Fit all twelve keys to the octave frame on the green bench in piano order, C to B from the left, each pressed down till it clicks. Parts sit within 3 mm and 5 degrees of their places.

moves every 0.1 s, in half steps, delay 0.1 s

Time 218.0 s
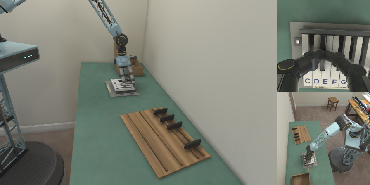C527 R486620529517598505531500405000t500490675i530612667m500507677r470610669e404464497

Ri500492505
Ri500492505r500503498
R500508500t500520489i500496502m500468481r500505496
R499502498t500508495i500508495m500485491r500510493
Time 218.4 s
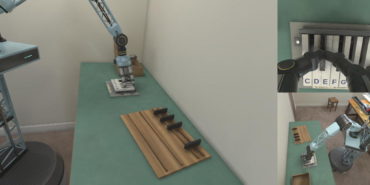C527 R486620529517598506531500405000t500490675i530603673m500507677r470605672e404463497

R499500498t500494500i500516489m500505499r500517487
Rt500489501i500516489m500513501r500516488
R500490500i500514490m500512502r500510492
R500472500i500509493
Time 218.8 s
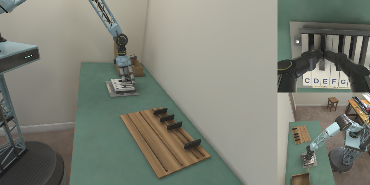C527 R485620529516599505531500405006t500484675i530616663m500514677r470618663e404463497

R507454489501498497500t500496501i500506495r500505495
R519446467502496492500r500504496
R532454442501496487500t500496500i500504496m500503500
R545470425500496486500t500497500
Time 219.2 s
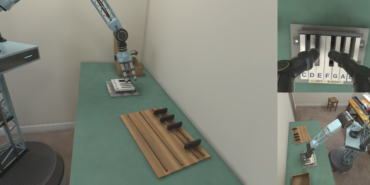C527 R489611524520598506533499406017t500479676i530621660m500519678r470624658e402458493

R553484415500496486500
R557492410500496486500i500503497
R556496408500498486500
R557498410502498485500
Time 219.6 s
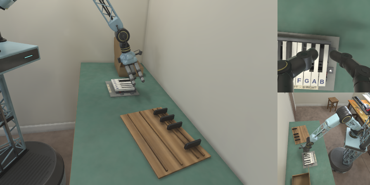C527 R500607506530595507536496407022t500476676i530621660m500522678r470624657e405453482

R557500410502496485500
R556500408501496483500i500503497
R554498409503496482500
R554498412504494483500
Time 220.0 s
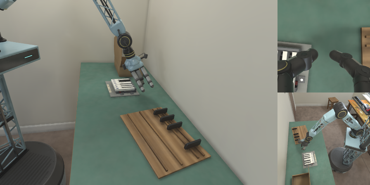C527 R512607487541591509538492408022t500476676i530620661m500522678r470625657e412453467

R555500411502494485500i500503497
R555500414502496485500
R552500418504496483500i500503497
R550500414504496483500i500503497
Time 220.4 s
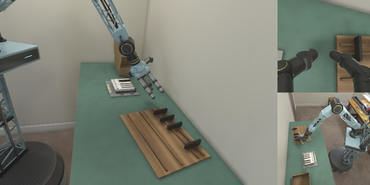C527 R524607468551585512540489409022t500476676i530618663m500522678r470625657e419455447

R553500411504496483500i500503497
R554502412505496485500
R555506411503496486500i500505496e518538390
R556510408503496486500i500506495e518546392
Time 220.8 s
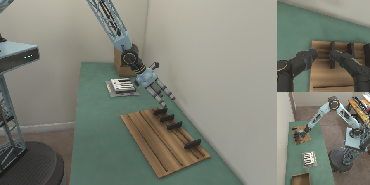C527 R536607449559579516542486410022t500476676i530615665m500522678r470625657e424461423

R553516415504496483500
R546530422504496483500i500505496
R536538440504496483500i500505496
R521538466i500505496
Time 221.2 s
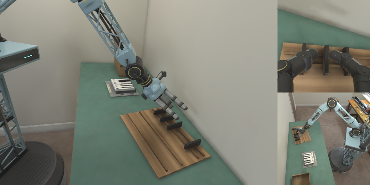C527 R547612432567572519543483411022t500476676i530620661m500522678r470625657e428471402

R508532486i500503497
R502518499
R500506500i500502498
hold
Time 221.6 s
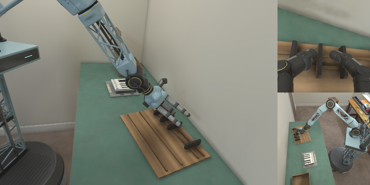C527 R549617429569570520543482412022t500476676i530624658m500522678r470625657e430479394

hold
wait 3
R499502503
hold
R500500500
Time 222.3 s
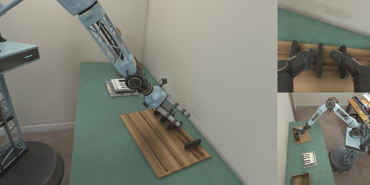C527 R549617429569570520543483412022t500476676i530625657m500522678r470625657e430480394

hold
hold
R498510501
R496526500500498500500
